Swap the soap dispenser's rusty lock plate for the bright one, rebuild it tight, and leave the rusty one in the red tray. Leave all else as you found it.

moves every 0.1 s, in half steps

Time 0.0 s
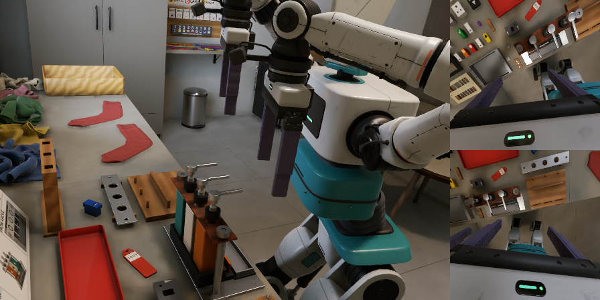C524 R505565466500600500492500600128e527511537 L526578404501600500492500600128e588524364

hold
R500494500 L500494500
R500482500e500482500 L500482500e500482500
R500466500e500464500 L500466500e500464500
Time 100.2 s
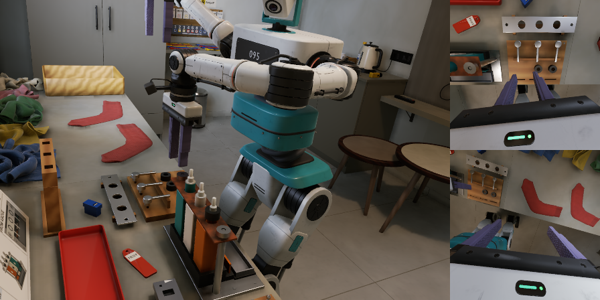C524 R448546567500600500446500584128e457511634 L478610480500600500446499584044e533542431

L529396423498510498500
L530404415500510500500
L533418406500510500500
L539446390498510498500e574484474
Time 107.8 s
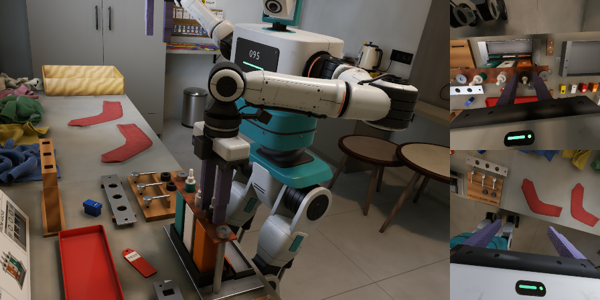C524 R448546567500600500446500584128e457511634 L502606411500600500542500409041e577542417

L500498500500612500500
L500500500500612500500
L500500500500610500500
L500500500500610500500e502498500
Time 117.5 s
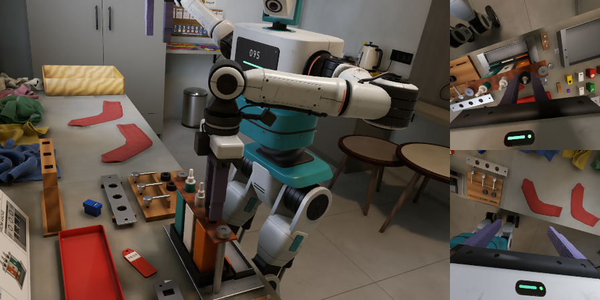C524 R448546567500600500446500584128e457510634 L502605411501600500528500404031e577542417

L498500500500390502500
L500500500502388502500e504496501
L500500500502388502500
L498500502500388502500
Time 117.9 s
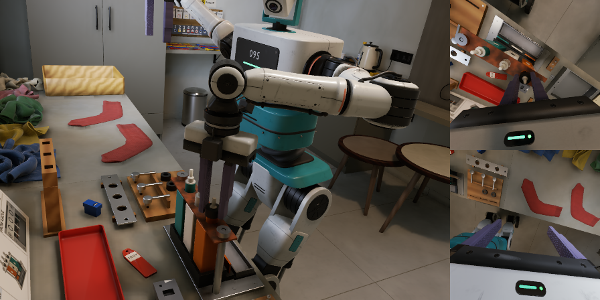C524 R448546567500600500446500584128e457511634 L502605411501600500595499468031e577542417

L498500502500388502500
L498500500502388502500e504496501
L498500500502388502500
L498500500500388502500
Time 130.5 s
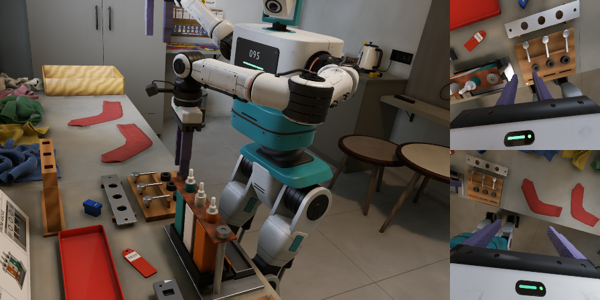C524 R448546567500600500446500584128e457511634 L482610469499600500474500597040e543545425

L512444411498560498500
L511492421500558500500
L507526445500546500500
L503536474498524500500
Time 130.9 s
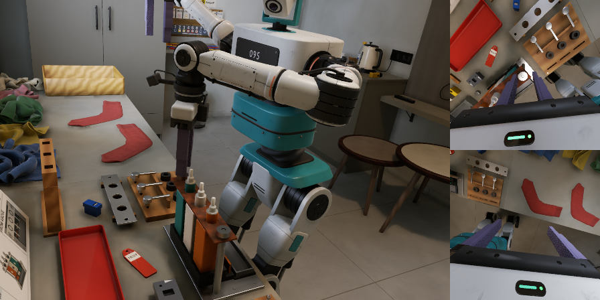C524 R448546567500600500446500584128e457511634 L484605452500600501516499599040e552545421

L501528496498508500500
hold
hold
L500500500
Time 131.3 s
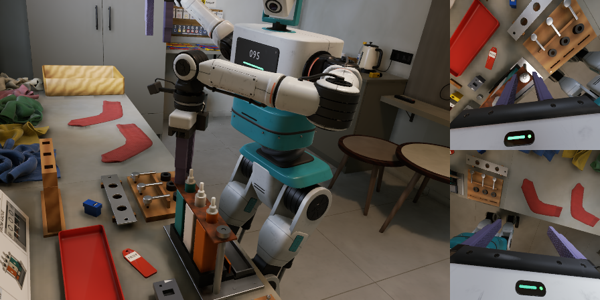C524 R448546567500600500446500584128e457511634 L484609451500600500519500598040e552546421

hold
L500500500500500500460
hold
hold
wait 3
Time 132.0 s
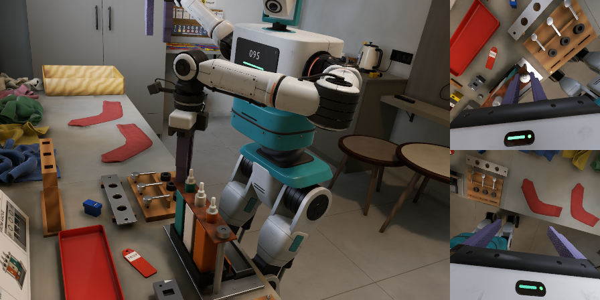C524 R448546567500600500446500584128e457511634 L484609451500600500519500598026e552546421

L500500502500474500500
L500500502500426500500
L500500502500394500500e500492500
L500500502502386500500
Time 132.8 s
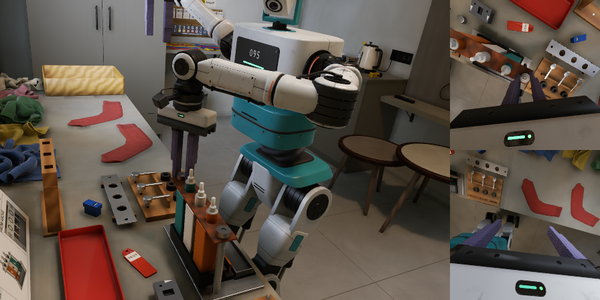C524 R448546567500600500446500584128e457510634 L484609452501600499408501539025e552545421

L496500501502384502500
L496500499502384502500
L496500499502384502500
L496500499502384502500
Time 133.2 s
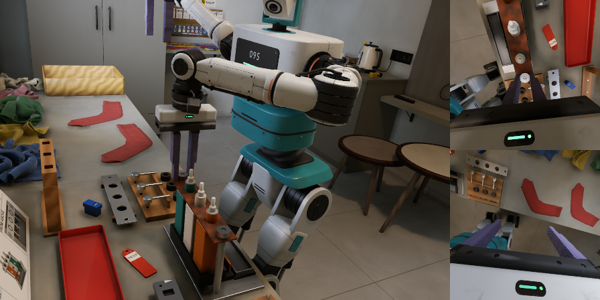C524 R448546567500600500446500584128e457511634 L483609452501600500412501453025e551544421

L496500497502384502500
L498500498500384502500e504494499
L498500498500384502500
L498500498500384502500
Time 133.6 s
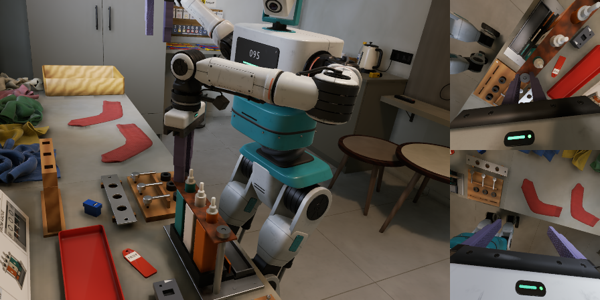C524 R448545567500600500446500584128e457510634 L483609451501600500470501405025e551543421

L498500498500384502500
L500500498500384502500e506492499
L500500498500386502500
L500500498500386500500
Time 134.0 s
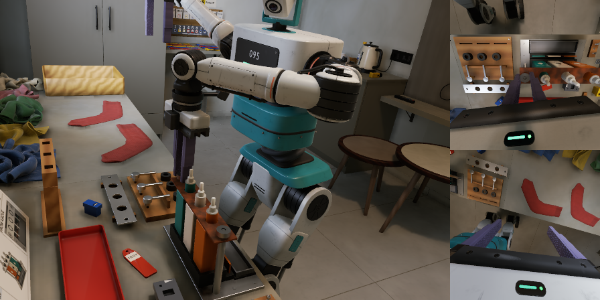C524 R448546567500600500446500584128e457511634 L483609451500600500564500423025e552543421

L500500498500384500500
L502500498500384500500
L502500498500384500500e502490500
L502500500500384500500
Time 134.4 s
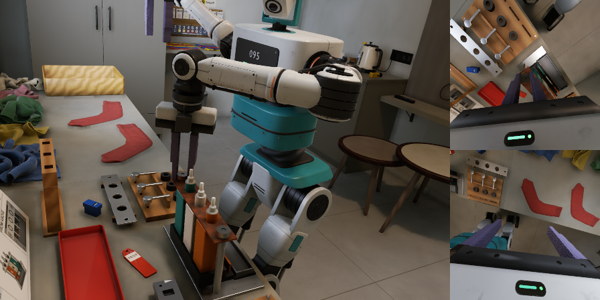C524 R448546567500600500446500584128e457511634 L483609451500600500600500501025e552542421

L502500500500384500500
L502500500500384500500
L502500500500410500500
L502500500500458500500
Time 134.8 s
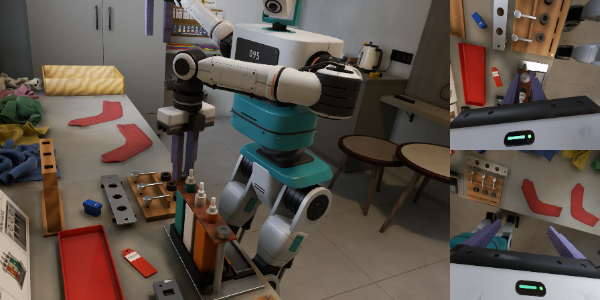C524 R448546567500600500446500584128e457511634 L484609451500600500568500573025e552541421

hold
hold
L502500500500500500512
hold
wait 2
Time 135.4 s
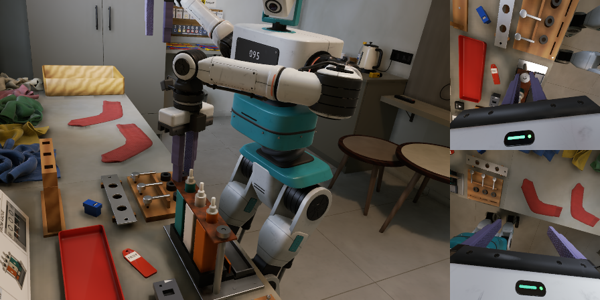C524 R448546567500600500446500584128e457511634 L484609451500600500565500576029e552541421

hold
hold
L498500500500508500500
L498500500500548500500
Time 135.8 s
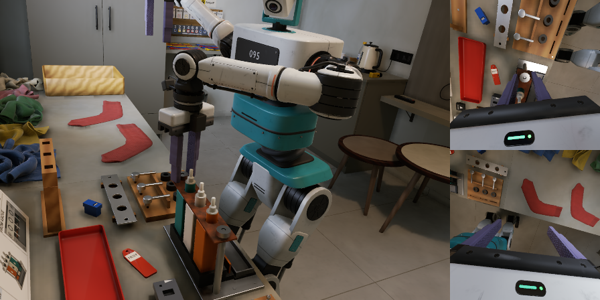C524 R448546567500600500446500584128e457511634 L484609451500600500571500571037e553541421

L500500500500588500500
L500500500500606500500e504498499
L500500500500610500500
L500500500500610500500
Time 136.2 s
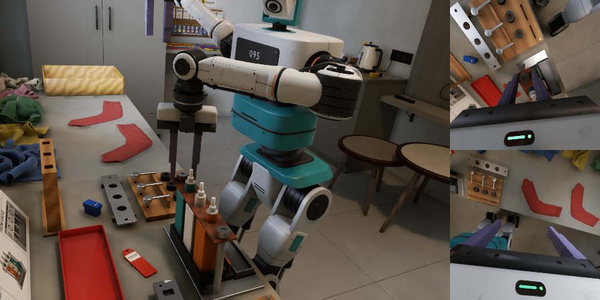C524 R448546567500600500446500584128e457511634 L484609451500600500600500498037e553541421

L500500500500610500500
L498500500500610502500
L498500500500610502500
L500500500498610500500
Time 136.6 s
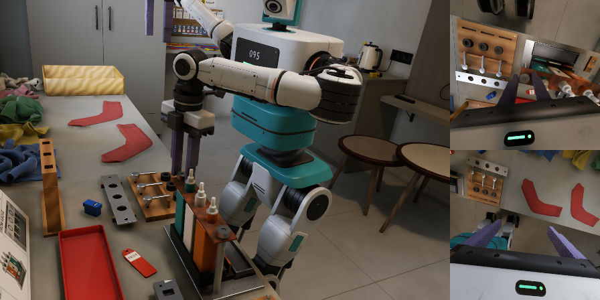C524 R448546567500600500446500584128e457511634 L484609451500600500565500424037e553543421

L500500500498610500500e500496500
L500500502500610500500
L500500500500610500500
L500500500500610500500
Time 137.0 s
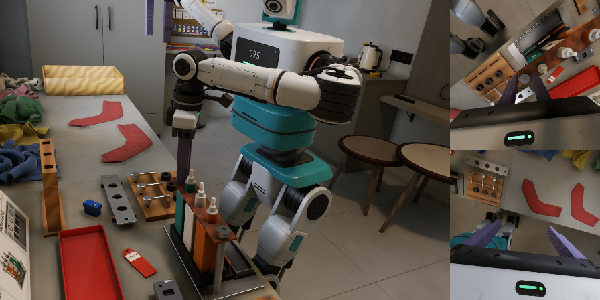C524 R448546567500600500446500584128e457510634 L484609451500600500486500401037e552543421

L498500500500610500500
L500500500500610500500
L500500500498610500500
L500500500498610500500e500500500
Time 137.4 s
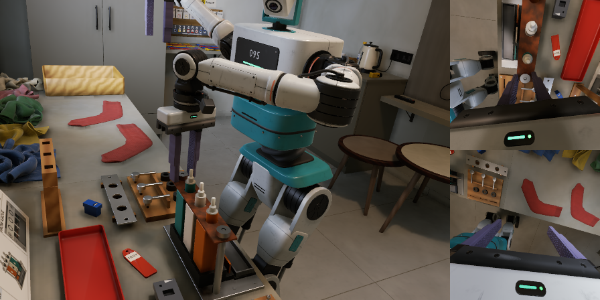C524 R448546567500600500446500584128e457511634 L484609451500600500417500445037e552545421

L500500500500610500500
L500500500500610500500
L500500500500610500500
L500500500500610500500e498494502
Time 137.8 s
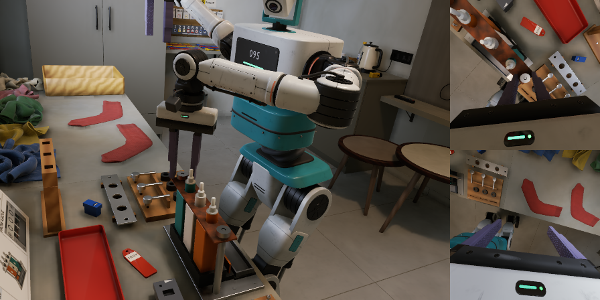C524 R448546567500600500446500584128e457511634 L484609451500600500401500516037e552545421

L500500500498610500500
L498498500498610500500
L500500500500610500500
L500502500500610500500
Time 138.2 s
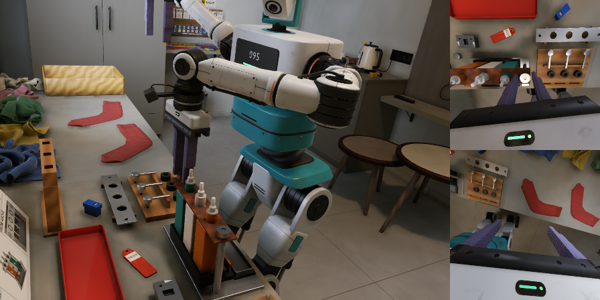C524 R448546567500600500446500584128e457511634 L483609451500600500455500589037e552545421

L500500500498602500500
L500500500498564500500
hold
L500500500
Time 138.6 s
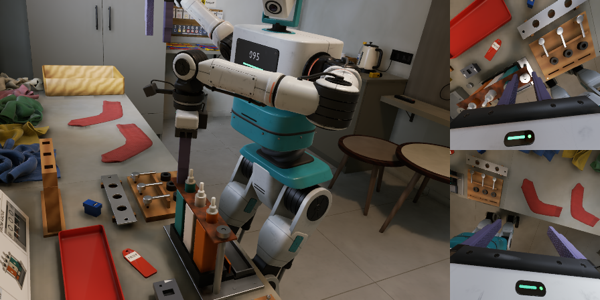C524 R448546567500600500446500584128e457511634 L483609451500600500493500600037e552546421

hold
L500500500500500500463
hold
hold
hold
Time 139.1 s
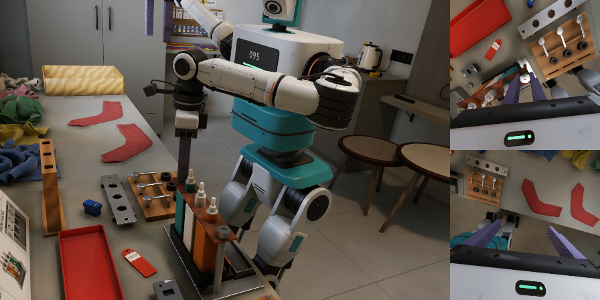C524 R448546567500600500446500584128e457511634 L483609451500600500493500600025e552546421

L500500500500492500500
L500500500500452500500
L500500500500412500500e500492500
L500500500502394500500
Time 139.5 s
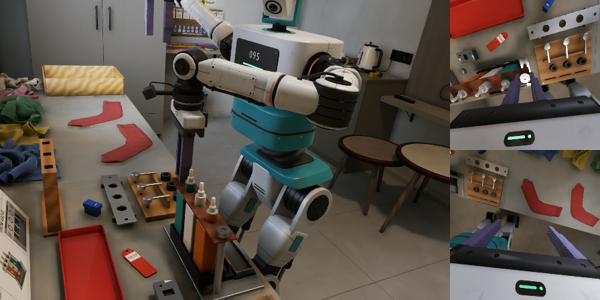C524 R448546567500600500446500584128e457511634 L483609451500600500459500591025e552545421

L500500500502390500500
L500500500502390500500
L500500500502390500500
L500500500502390500500e502492500
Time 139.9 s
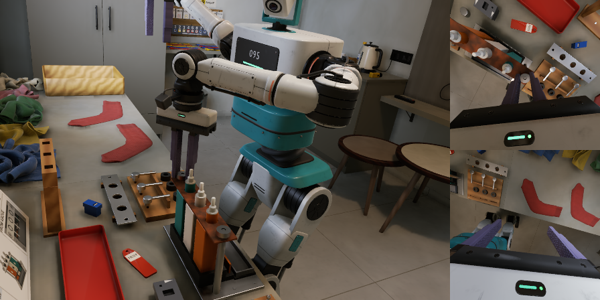C524 R448546567500600500446500584128e457511634 L483609451500600499405501530025e552545421

L500500500502390500500
L500500500502388502500
L500500500502388502500
L500500500500390502500
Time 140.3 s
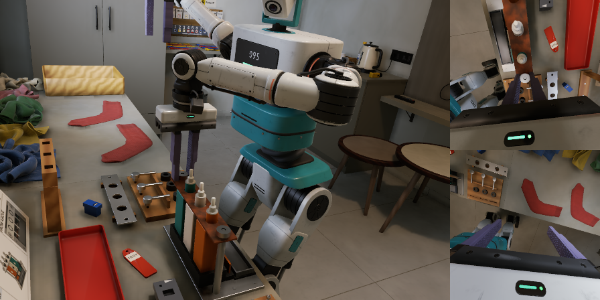C524 R448546567500600500446500584128e457511634 L483609451501600500415500448025e552544421

L500500500500390500500
L500500500500390500500
L500500500500390502500e504492499
L500500500500390502500
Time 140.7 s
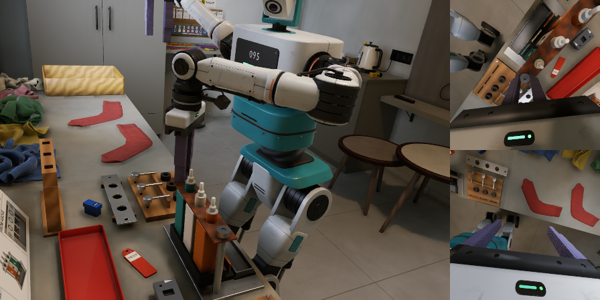C524 R448546567500600500446500584128e457511634 L483609451500600500483500402025e552543421

L500500500500390500500
L500500500500390500500
L500500500500390500500
L500500500500390500500e502492500
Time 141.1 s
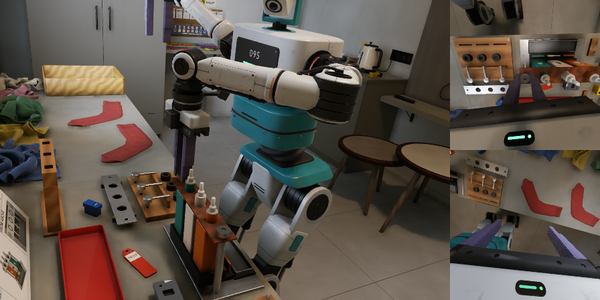C524 R448546567500600500446500584128e457511634 L483609451501600500562499422025e552543421

L500500500502390500500
L500500500502390502500
L500500500500390502500
L500500500500390500500
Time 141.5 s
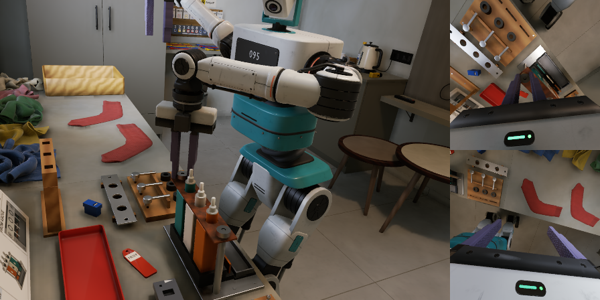C524 R448546567500600500446500584128e457511634 L483608451500600500599500484025e552542421

L500500500500390500500e502488500
L500500500500390502500
L500500500500396502500
L500500500500436500500
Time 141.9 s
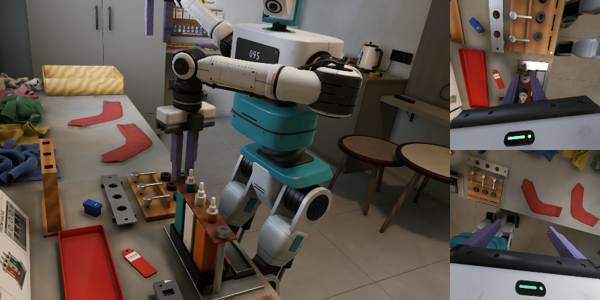C524 R448546567500600500446500584128e457511634 L483608451501600500578500562025e552540421

L500500500500478500500
hold
hold
L500500500500500502512
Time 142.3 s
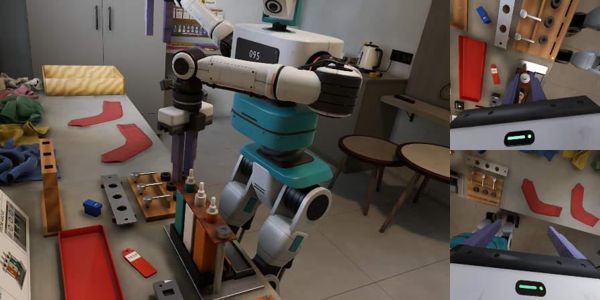C524 R448546567500600500446500584128e457511634 L483608451501600500565500576025e552540421

hold
hold
L500500500500502500500
hold
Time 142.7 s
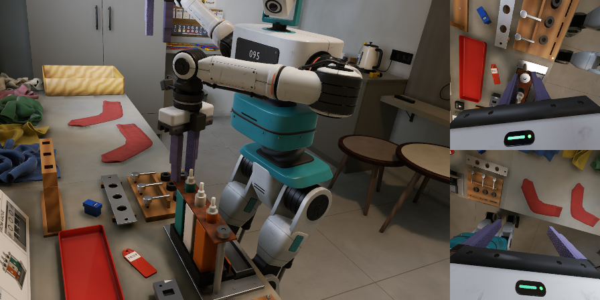C524 R448546567500600500446500584128e457511634 L484608451500600500565500576037e552540421

hold
L500500500500506500500
L500500500500546500500
L500500500500588500500
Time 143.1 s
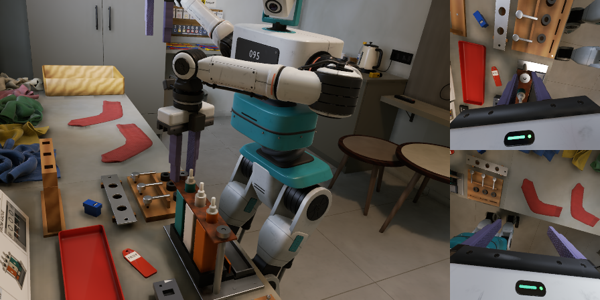C524 R448546567500600500446500584128e457511634 L483608451500600500576500565037e552541421

L500500500500606500500
L500500500500610500500
L500500500500610500500
L500500500500610500500e500500500
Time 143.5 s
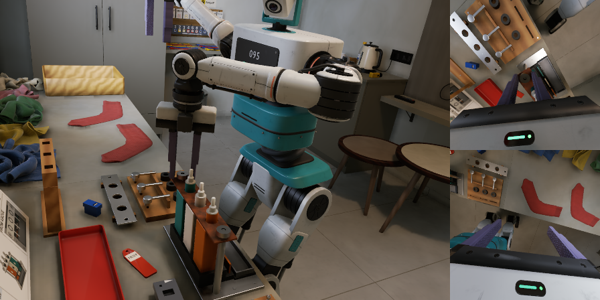C524 R448546567500600500446500584128e457511634 L483608451500600500599500488037e552542421

L500500500498610500500
L500500500498610502500
L500500500500610500500
L500500498500610500500
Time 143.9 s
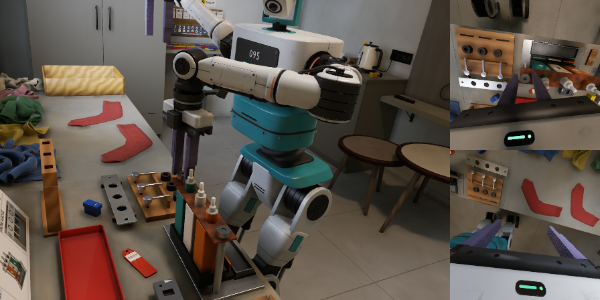C524 R448546567500600500446500584128e457511634 L484608451500600500557500418037e552543421

L500500500500610500500e500500500
L500500500500610500500
L498500500500610500500
L500500500500610500500
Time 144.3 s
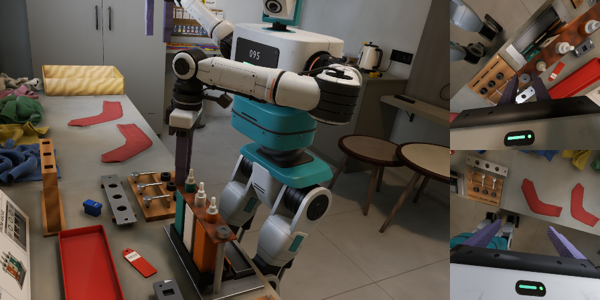C524 R448546567500600500446500584128e457511634 L483608451500600500486500401037e552544421

L500500500500610500500
L500500500498610500500e500498500
L500500500498610500500
L500500500500610500500
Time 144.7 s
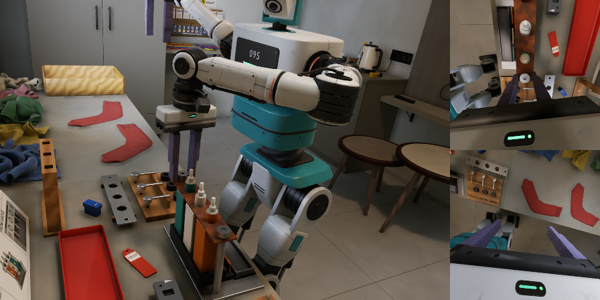C524 R448546567500600500446500584128e457511634 L483608451500600500411500454037e552544421

L500500500500610500500
L500500500500610500500
L500500500500610500500
L500500500498610500500e500498500
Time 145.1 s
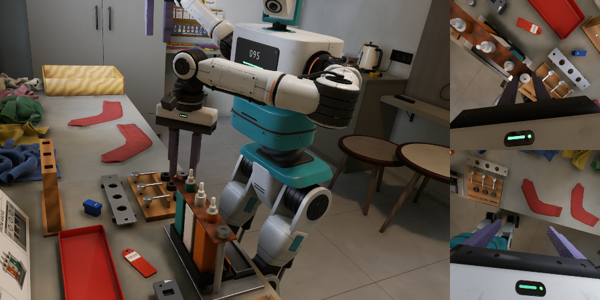C524 R448546567500600500446500584128e457511634 L483608451500600500407500536037e552545421

L500500500498610500500
L500500500500610500500
L500500500500610500500
L500500500498602500500
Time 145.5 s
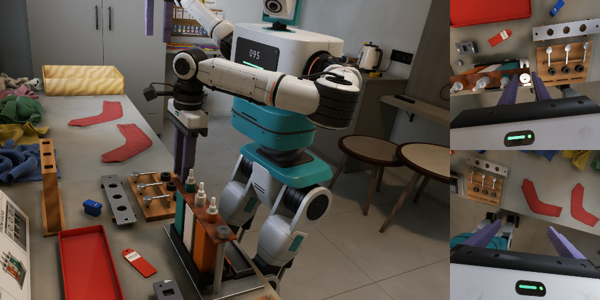C524 R448546567500600500446500584128e457511634 L483608451500600500455500589037e552546421

L500500500498564500500
hold
hold
hold
L500500500500500500463
